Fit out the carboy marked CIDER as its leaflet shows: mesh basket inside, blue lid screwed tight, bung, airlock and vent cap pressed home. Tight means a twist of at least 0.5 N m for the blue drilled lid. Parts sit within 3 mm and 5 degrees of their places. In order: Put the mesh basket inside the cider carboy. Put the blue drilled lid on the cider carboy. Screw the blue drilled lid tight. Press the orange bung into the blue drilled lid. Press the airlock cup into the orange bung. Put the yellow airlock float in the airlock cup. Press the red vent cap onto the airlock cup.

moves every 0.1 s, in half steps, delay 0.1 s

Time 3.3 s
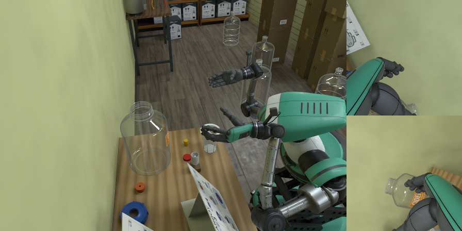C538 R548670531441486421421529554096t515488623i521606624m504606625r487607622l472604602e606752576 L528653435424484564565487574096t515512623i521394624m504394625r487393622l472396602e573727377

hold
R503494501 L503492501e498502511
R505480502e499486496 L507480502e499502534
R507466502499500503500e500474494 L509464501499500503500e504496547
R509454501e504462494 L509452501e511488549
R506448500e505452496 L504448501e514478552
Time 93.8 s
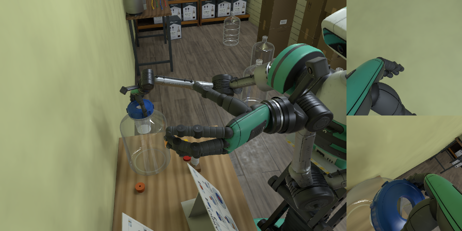C538 R449679493499600499447500585096t516482620i522613621m503612623r487613620l472602603e545654489 L503566338410484540542487590096t515512623i521394624m504394625r487393622l472396602e581652355

Rt494533504m502486502r502492502
hold
Rt494532504i499476507r503493502
R498516502
R498520502t494533504i499476507
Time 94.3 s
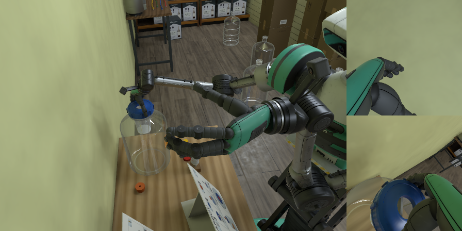C538 R449679493499600499448500586096t513482620i523613620m504613623r487614619l472602603e544654489 L503566338410484540542487590096t515512623i521394624m504394625r487393622l472396602e582652355

R500526502
R498530502
R498534502t504532505i497476507m500485503r500492503
R498536502
R498538502500506498500
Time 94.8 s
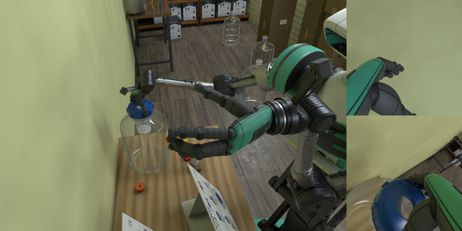C538 R449679493497600499449499586096t513483620i524614620m504613623r487614618l472602603e544654489 L504566337410484540542487590096t515512623i521394624m504394625r487393622l472396602e582652355

R498540502501518496500
R498542502501524496500
R491506503500500500500
hold
R495510505500498500500t503532505r501491503
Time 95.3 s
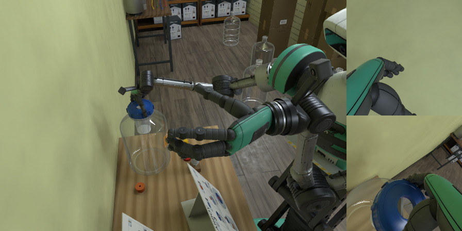C538 R449679493497600499452499588096t514483620i524614621m504612623r487614619l472602603e544654487 L503566337410484540542487590096t515512623i521394624m504394625r487393622l472396602e582652355

Rt497532504
Rt494532504
hold
Rt493532504i499476506m502486502r502493502
Rt498530505i499479506m502487502
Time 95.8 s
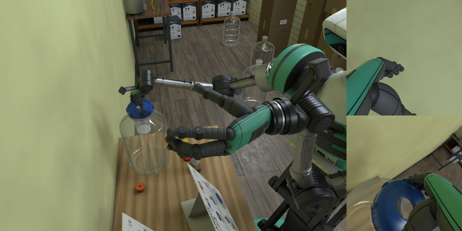C538 R449679493497600499452499588096t513482620i523613621m503612623r487613619l472602603e544654488 L503566337410484539542487590096t515512623i521394624m504394625r487393622l472396602e582652355

R498506502t498513503i499491503m501494501r501497501
R498498500t502500500i499501500m499500500r499500500
R498494500t502499499i499502499m499501499r499501500l500501499
R498492502t502498499i499501499m499501499r500501499l500502499
R500488500t500498499i500501499m500502499r500502498l500503498
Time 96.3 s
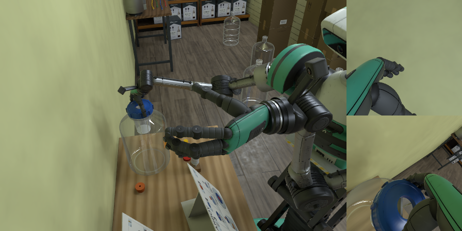C538 R449679493497600499452499588096t513480619i523616619m503614622r486615619l472602604e544654488 L502566338409484540542487590096t515512623i521394624m504394625r487393622l472396602e582652355

R502486500t500499499m500501499r500501499l500503498
R502490500t500495497i500505496m500506496r500506495l500507495
Rt503490493i499509493m501510492r501510492l498517486
R498500500t500486489i498513489m501511490r501513488l497521481
Rm501511490r501510491l497517484
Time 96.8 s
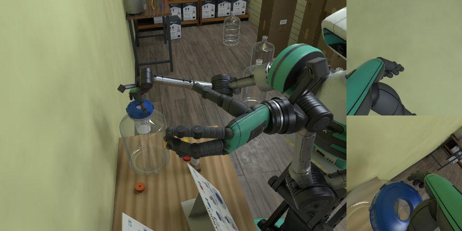C538 R449676493497600500452499588096t515472614i523622614m504622617r487623612l472611597e543653488 L502566338409484540542487590096t515512623i521394624m504394625r487393622l472396602e582652355

Rt500494493
Rt501498497l498505494
hold
hold
hold
R500484500
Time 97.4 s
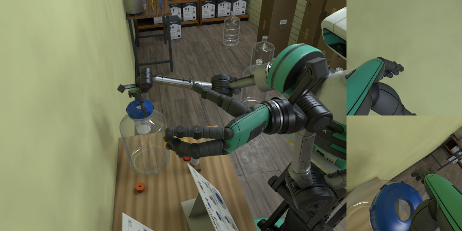C538 R449676493497600500452499588096t515464606i521630607m504631608r487630605l469624584e543653488 L502566338409484540542487590096t515512623i521394624m504394625r487393622l472396602e582652355

R500468500500498500500l500501499
R502460498500492498500
R502462498502484498500
R505470497503474496500
R507480493503466494500
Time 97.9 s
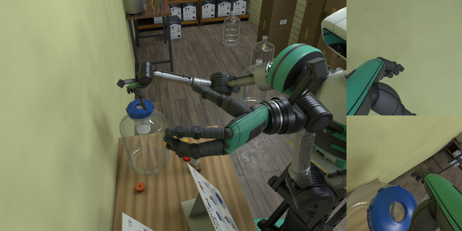C538 R449669493498600500447499585096t515464606i521630607m504631608r487630605l469625583e542651489 L502566338409484540542487590096t515512623i521394624m504394625r487393622l472396602e582652355

R512486490505462495500
R514488488505462497500
R516490487505462497500
R519490485507462497500
R521492483507462497500e521496530
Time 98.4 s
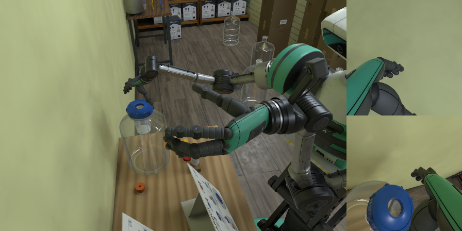C538 R452665490502600504422499562096t515464606i521630607m504631608r487630605l469625583e546650495 L502566338410484540542487590096t515512623i521394624m504394625r487393622l472396602e582652355

R521492483505462497500
R521494481505462497500
R523494482506462499500
R523496482506462499500
R523496484506464499500
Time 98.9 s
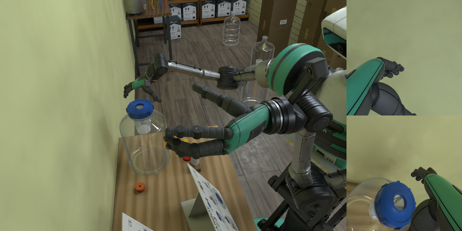C538 R457664485502599511405499530096t515464606i521630607m504631608r487630605l469625583e553650501 L502566338410484540542487590096t515512623i521394624m504394625r487393622l472396602e582652355

R523498484506464499500
R523500482506462499500
R523500482506462501500
R523502484508462501500
R523504484508462501500
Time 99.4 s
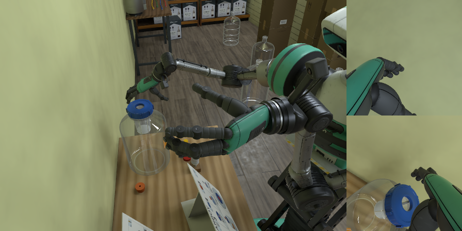C538 R463664480498598517400499495096t515464606i521630607m504631608r487631605l469625583e559652506 L502566338410484540542487590096t515512623i521394624m504394625r487393622l472396602e582652355

R523504484506462501500
R525506482506462501500
R525506484506464503500
R525508484506464503500
R525508484506462503500
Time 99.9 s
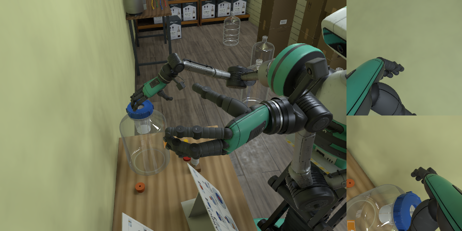C538 R469665476489597522408499460096t515464606i521630607m504631608r487631605l469625583e564655507 L502566338410484540542487590096t515512623i521394624m504394625r487393622l472396602e582652355

R525510482506462503500
R525510482506462503500
R525510484505462505500e519506507
R523510486505464505500
R520512487503468505500
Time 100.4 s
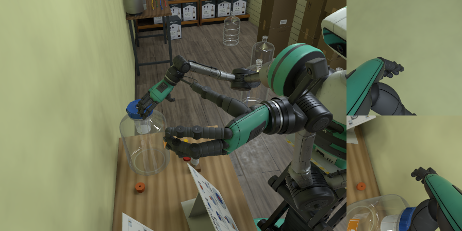C538 R475668470478595521428499430096t515464606i521630607m504631608r487631605l469625583e570658509 L502566338409484540542487590096t515512623i521394624m504394625r487393622l472396602e582652355

R518508489503472505500
R512504492502482502500
R505502497500492500500
R502502498500496500500
R502500498500496500500
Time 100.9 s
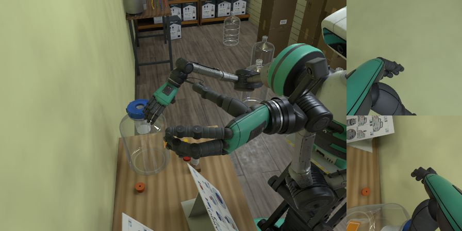C538 R478670468471594518445499417096t515464606i521630607m504631608r487631605l469625583e573659509 L502566338409484540542487590096t515512623i521394624m504394625r487393622l472396602e582652355

R502500498
R502500500500498500500
hold
hold
L500502500
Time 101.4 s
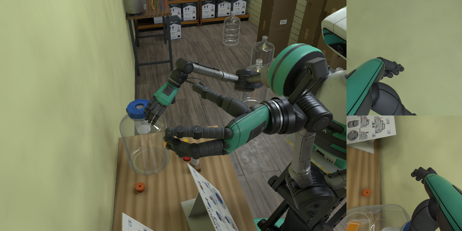C538 R479670467471594518447499415096t515464606i521630607m504631608r487631605l469625583e573660509 L502566338409484540542487590096t515512623i521394624m504394625r487393622l472396602e582652355

R500510498e498512498 L500512500e498512500
R500528498e499532496 L498528498e496528497
R500546500e499548494 L496546497e494544497
R498550500e499552494 L496550497e496550497
R498550500e499550494 L498550500e496550497
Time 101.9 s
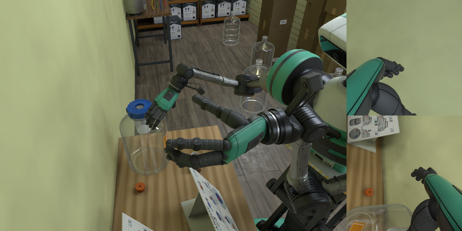C538 R479678467471594518447499415096t515464606i521630607m504631608r487631605l469625583e574666508 L502574338409485540542487590096t515512623i521394624m504394625r487393622l472396602e582658355

R500542500e499548496 L502542500500500500500e494544497
R502532500e497546495 L504532501e489538496
R502518500e492538497 L506516503e485524493
R502504500e494518499 L504502503
Re498502500
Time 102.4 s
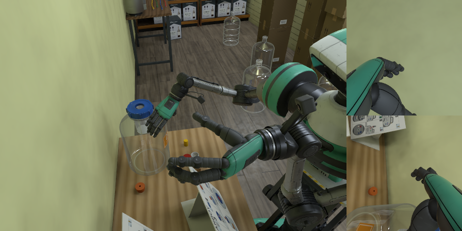C538 R479687467471594518447499415096t515464606i521630607m504631608r487631605l469625583e573678507 L502583338409485539541487590096t515512623i521394624m504394625r487393622l472396602e579669354

hold
hold
hold
Rt500500501i500499501
Rt501504505i501494506m500497503r500493504l500499501
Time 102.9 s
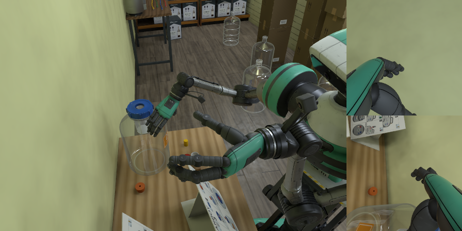C538 R479686467471594518447499415096t515464606i521630607m504631608r487631605l469625583e573679507 L503583338409485539542487590096t515512623i521394624m504394625r487393622l472396602e579669354

R500500500t501511511i502486512m501490509r499461511l501483515
Rt501519514i502480515m502483513r501421491l505446520
Rt500519512i501479512m502482512r502421462l509420495
Rt500514507i501488506m501484509r503450452l508433463
Rl505467457
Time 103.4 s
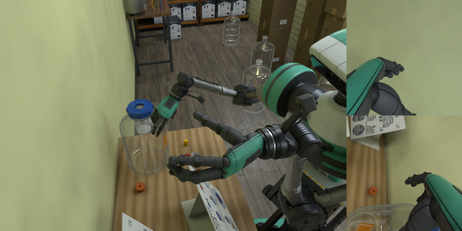C538 R479686467471594518447499415096t515483621i523608623m506613622r489546587l476556597e573679507 L502583338409485539542487590096t515512623i521394624m504394625r487393622l472396602e579669354

Rt500503501r501498489l501494475
Rl501500496
R496504497500502500500t500505501i500491501m500495500r500500499l501500498
R490514490500506500500t500510501i500485501m500489500
R482528477500514500500t500515501i500485501m500488500
